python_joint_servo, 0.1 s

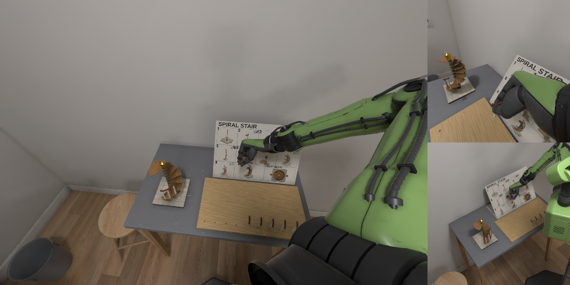R joints -45 107 108 2 124, 443 -339 236, -2 44 -90, 100 -1 -3, 0, tips 15 37 124, 17 54 126, 7 44 67, -10 41 59. Torso joints 830. Base. Head -29 46. Camera 121 -39 786, 61 -33 -72, -48 -88 0
arm.servo_j([-0.794, 1.860, 1.892, 0.041, 2.172])
arm.gripper.move(0.000)
arm.move_thumb(0.015, 0.037, 0.124)
arm.move_index(0.017, 0.054, 0.126)
arm.move_middle(0.007, 0.044, 0.067)
arm.move_ring(-0.010, 0.041, 0.059)
torso.move(0.830)
base.move(0.000, 0.000, 0.000)
head.move(-0.499, 0.801)

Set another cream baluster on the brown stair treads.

arm.servo_j([-0.794, 1.860, 1.893, 0.041, 2.171])
arm.move_thumb(0.016, 0.041, 0.123)
arm.move_index(0.017, 0.049, 0.125)
arm.move_ring(-0.010, 0.042, 0.059)
base.move(0.000, 0.000, 0.001)
